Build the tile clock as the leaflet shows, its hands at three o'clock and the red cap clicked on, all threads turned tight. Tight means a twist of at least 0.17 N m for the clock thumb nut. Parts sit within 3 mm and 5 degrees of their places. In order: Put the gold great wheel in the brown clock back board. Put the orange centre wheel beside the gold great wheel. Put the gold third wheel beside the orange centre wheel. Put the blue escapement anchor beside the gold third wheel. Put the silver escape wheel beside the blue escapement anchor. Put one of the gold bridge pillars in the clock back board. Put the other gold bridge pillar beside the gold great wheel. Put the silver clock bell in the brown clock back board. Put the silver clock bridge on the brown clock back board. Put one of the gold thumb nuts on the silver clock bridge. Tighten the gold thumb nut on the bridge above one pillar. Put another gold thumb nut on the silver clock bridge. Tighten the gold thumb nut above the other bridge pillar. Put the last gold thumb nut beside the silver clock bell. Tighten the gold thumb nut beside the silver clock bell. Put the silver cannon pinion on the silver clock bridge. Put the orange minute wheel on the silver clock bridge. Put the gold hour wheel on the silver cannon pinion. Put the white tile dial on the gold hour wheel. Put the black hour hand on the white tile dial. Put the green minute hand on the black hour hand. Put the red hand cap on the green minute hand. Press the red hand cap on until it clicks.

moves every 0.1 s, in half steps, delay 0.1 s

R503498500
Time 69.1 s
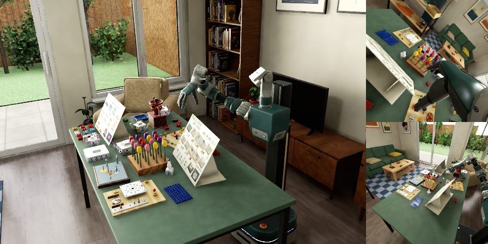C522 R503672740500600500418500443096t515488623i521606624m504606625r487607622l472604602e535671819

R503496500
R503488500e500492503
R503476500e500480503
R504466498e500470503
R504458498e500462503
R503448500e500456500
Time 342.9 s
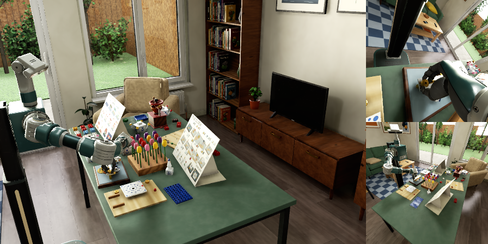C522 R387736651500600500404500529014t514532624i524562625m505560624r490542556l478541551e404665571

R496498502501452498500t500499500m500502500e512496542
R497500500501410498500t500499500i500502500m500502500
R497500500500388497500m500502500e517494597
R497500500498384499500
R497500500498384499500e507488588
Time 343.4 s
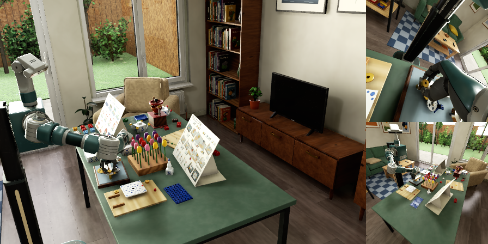C522 R386736652500600501403500477019t514529624i524564625m505562624r490541557l478540552e407664584

R497500498500384500500m500502500r500500502l501500502
R498500499500382500500t501499500l500500503e500482573
R498500499498390499500i500498500m501499501r500499508l501499507
R499500502500430497500t501503500i500499500m501500500
R497500500500482500500t502511498i499496499m500496499r500500503l501500502
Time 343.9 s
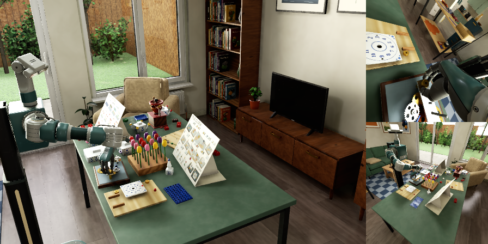C522 R386736651500600500469500405021t514529624i524564625m506564625r490540561l478540556e408661604

R498498499500544500500t502519495i499492498m500493497r500501498l500500497
R497500500498590499500t502516495r500500497l501500497e501514460
R498500499498614499500t503517494i499491497r500500497l501500498
R497498500500610500500t505517494m499494497r500500497l501501498
R497498500499572502500l500500498
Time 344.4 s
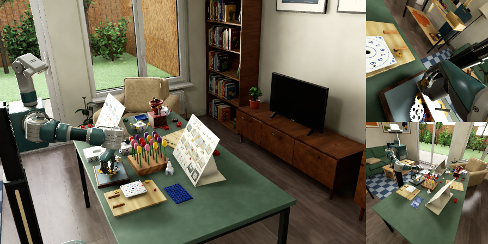C522 R386736652501600500435500424014t512533623i524562625m507562624r491540562l479539556e408663598

R497498500499532502500t507517494r499500497l500500498
Rl500500498
hold
R496498499500508500500t508517494r500501498l500501498e501494496
R496498499500546500500e498498464
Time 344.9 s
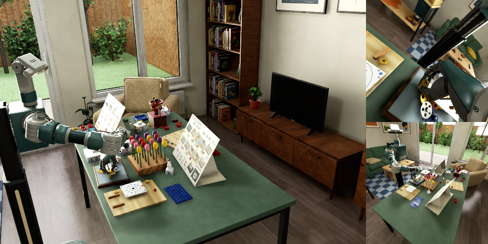C522 R387736652500600500414500449013t512533623i524562625m506561624r490540558l479540553e407664592

R496498499500588500500
R497498498500612500500t508517494r500502499l500501499e485506402
R497498498500610500500
R496496499499574502500
Rt512517494i498492497m500496499
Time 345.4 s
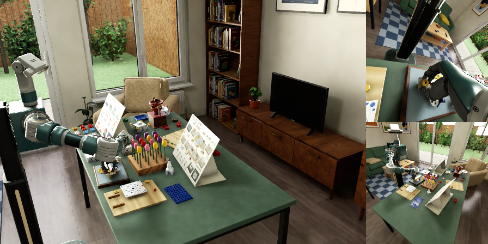C522 R387736652501600500401501516012t510534623i524562625m505560623r490542556l478542551e405665575

hold
hold
Rt511513496i498494498m500497499
Rt504504499i499498499m500499499
Rt500499500i500501500m500501500
Rt500499500i500501500m500502500
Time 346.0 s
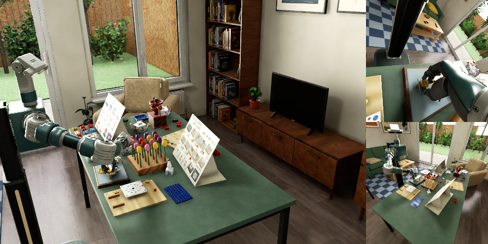C522 R387736652500600500404500528013t509533623i524562624m506560623r490542556l478542551e404665572

Rt501499500i500502500m500502500
hold
R497500500500496500500i500501500
R497500500501464498500i500499500e508500530
R497500500501430498500
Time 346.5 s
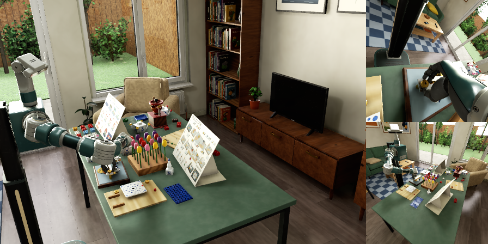C522 R386736651500600500403500525018t508530623i524564625m506562623r490542556l478542551e404665572

R498500503500412500500t502501500e516498582
R497500500498414499500
R497498500498444499500
R498498499500478500500t500501500
R498500499
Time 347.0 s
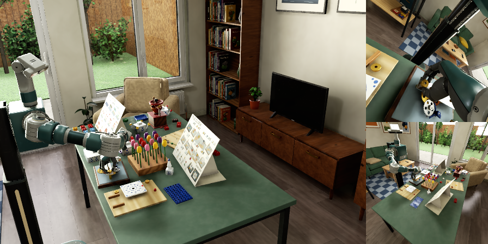C522 R386735652500600500407500464017t510530623i524563625m506562623r490542556l478542551e407664587

Rt505498501i499500501m501501502r500498510l501497509
Ri499497501m501499502
Rm501498502
Ri500497500m500495500
Ri500500499m500494499
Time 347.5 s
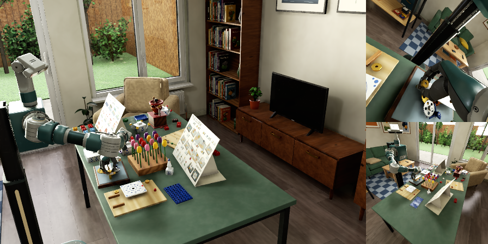C522 R386736651500600500407500464018t515528624i524562626m507561626r490540566l479539559e407665588

Rt501501500i500498499m500498499
Rt501513497i499492498m499494497r500500499l500501499
Rt503524492i498487496m499489494r500500497l500500497
R499498502498506499500t504530488i497483494m499485492l501500497
R499498502498536499500m499486493r500500497l501501497
R499498502500570500500m499486493r500500497l501501497e493496439
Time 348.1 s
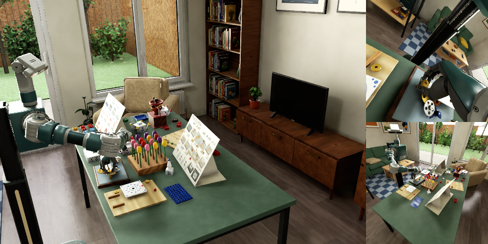C522 R386736652500600499405500468013t514532624i524561625m506559625r490540563l479539557e407665588

R497498500501590498500r500500497
R499498502500588500500m499485493r500500497l500500498
R498498503500556500500t511528489m499484492r500500497l500500498
R499498502500522500500
Rt515526489r500501498l500501498
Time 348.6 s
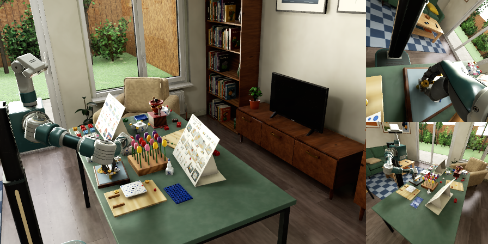C522 R386736651500600499404500528009t507534623i525558625m505558625r490540559l479540553e404665572

hold
Rt512520493i497489496m500489495
Rt504507499i499496499m500496499l500499501
Rt500499500i500501500m500501500r500499501
Rt500499500
Rt500499499i500502499m500501499
Rt500498500i499502500m500502500
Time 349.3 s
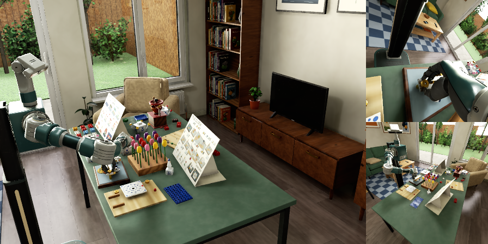C522 R386736651500600500404500529014t506532623i525560626m506560625r491540558l478540552e404665572

R497498500t502494500i500506500m500506500r500500501l501500501
Rt505495501i499506500m500507500r500500503l501500503
Rt506497501m500504500r500499504l500499503
Rt505499501i499501500l500499503
Rt503500501r499500502
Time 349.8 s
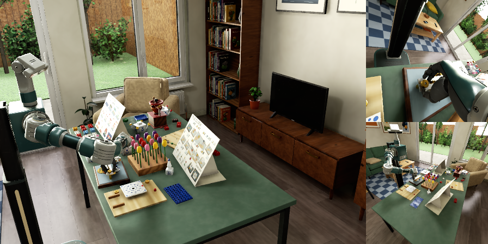C522 R387735651500600500404500529026t511526623i525567625m506567625r491540561l479539555e404665572

Rt502500500r500500502l500500502
Rt502500500r500500502
Rr500500502l500500502
hold
R497498500r500501501
R497490500r500501501l500501501
R499478502t500498500i500502500m500502500
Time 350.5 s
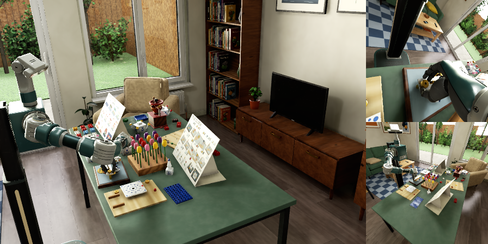C522 R386735651500600500404500529026t515526624i524567625m506567625r490540565l478539559e404665572

R504458498501502498500
R517444490501506498500e499472477
R542452471500512500500e493470461
R568472455499518502500e487476452
R587490446500524500500e482486449
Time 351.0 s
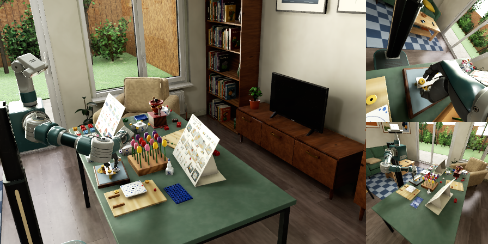C522 R393725647500600500406500535030t515524624i524569625m506569625r490540566l478539560e403659567

R593498450500526500500e484494460
R597500465498526499500e493498483
R600500482498526499500e502498504
R601500505498526499500e512500528
R602502522498526499500e518506547
